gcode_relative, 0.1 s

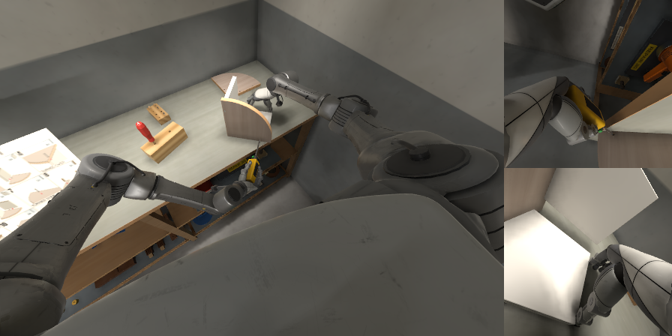R 762 -368 20, 13 -7 -99, 68 74 4, 104, tips 9 -7 133, 25 114 134, 6 112 136, -11 113 132. L 465 -187 7, 79 -61 -4, 32 37 87, 35, tips 15 -26 133, 27 -77 136, 7 -78 135, -11 -66 130. Base. Head -24 61. Camera 117 -29 686, 44 -20 -87, -41 -91 0

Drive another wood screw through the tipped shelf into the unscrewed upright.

T1 G91 G1 X0.0 Y0.0 Z0.0 A0.0 B0.0 C0.0 S102.7
T2 G91 G1 X0.0 Y0.0 Z0.0 A0.0 B0.0 C0.0 S20.2
T2 M100 (ring) 0.0 -1.7 -0.5
